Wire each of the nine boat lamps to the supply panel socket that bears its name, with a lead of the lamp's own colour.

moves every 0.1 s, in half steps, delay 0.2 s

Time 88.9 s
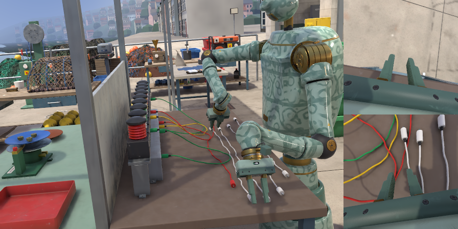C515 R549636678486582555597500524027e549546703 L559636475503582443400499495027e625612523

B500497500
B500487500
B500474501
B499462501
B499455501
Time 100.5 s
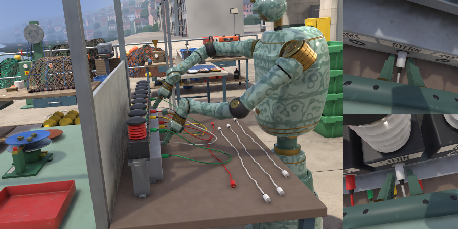C515 R467613719442581497494500600027e557537751 L481640637443582497495500600027e567590592

R534458504501512499500 L537448498500492500500
R544458507500518500500 L548432500500486500500
R552466511500526500500 L556422497499478499500
R554484511500532500500 L557426487499474499500
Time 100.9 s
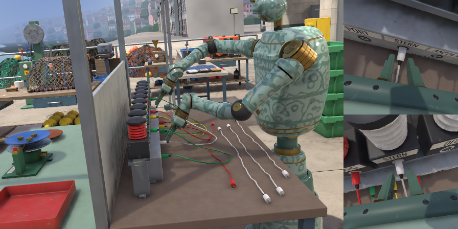C515 R472607720442582500499500600027e560533754 L486633638443582496492499600027e570593590

R554502511500536500500 L556438473499470499500e530522527
R555512514500538500500 L552456453499466499500
R556518512500538500500 L547472438499462499500
R557520511500538500500e497496497 L544486424497460500500
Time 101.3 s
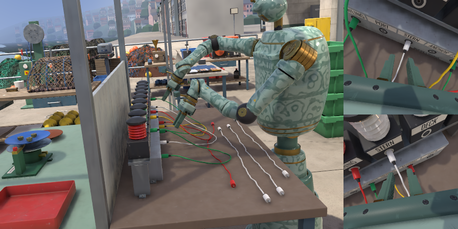C515 R483603722443582512521500598027e564529758 L498618635445582486474499597027e576598594

R557520511501538499500 L543496415497460500500
R554518511501536499500 L544500411499460499500e543524503
R556518512499536499500 L544500411499460499500
R559520512499538499500 L544500411499460499500
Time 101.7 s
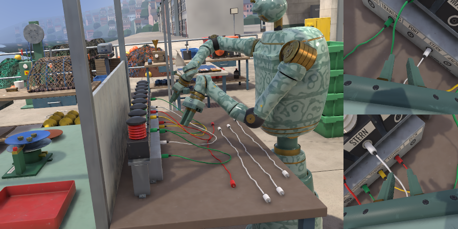C515 R495608725449582528548500588027e564529758 L508614620451582471449500586027e585604597

R562522512501538499500 L544500411499460499500e530516497
R563524510501538499500 L543500412499460499500e523514489
R566528510500538500500 L543500412497460500500e522512490
R573534511500536500500 L545502414499462499500e522512490
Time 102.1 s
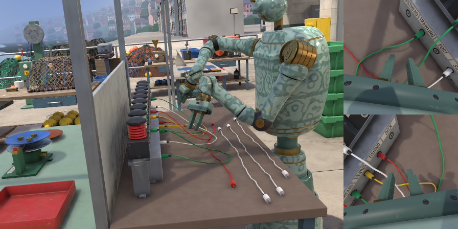C515 R508612727459582541571500571027e564530757 L517614601461582459427500568027e593608597

R579540514500536500500 L546506415499464499500e522512490
R583544515499538499500 L546514415499466499500e526512491
R586546512500538497500 L543524415499468499500e531514490
R589546512501536499500 L545532417499470499500e535514485
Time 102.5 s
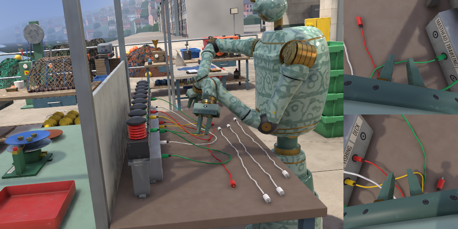C515 R524619730472582550588500548027e563534757 L527614582474582449411500545027e598611595

R586546512500536500500 L545538417497472500500e536514487
R577542510499532499500 L543540418499474501500e536512481
R566534507499528499500 L542540420500474500500e532510470
R546524506500520500500 L543540418499476499500
